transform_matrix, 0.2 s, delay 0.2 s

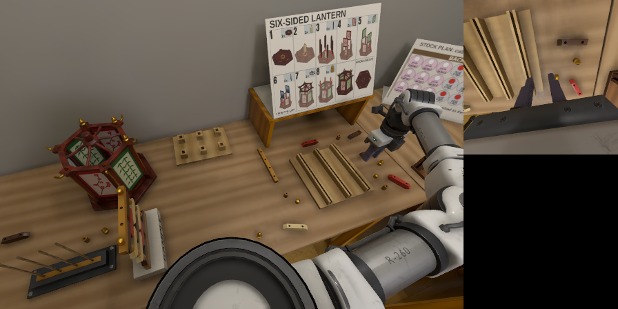R 695 -474 96, 0 0 -100, 39 -92 0, 30. Base. Head 0 52. Camera 245 0 680, 62 0 -79, 0 -100 0
matrix: 0.920 0.391 -0.004 0.695 0.391 -0.920 0.002 -0.474 -0.002 -0.004 -1.000 0.096; gripper: 0.030
base: 0.000 0.000 0.000
head: 0.001 0.908

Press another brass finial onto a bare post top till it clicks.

matrix: 0.919 0.394 -0.001 0.696 0.394 -0.919 -0.004 -0.475 -0.003 0.003 -1.000 0.077
head: 0.000 0.906
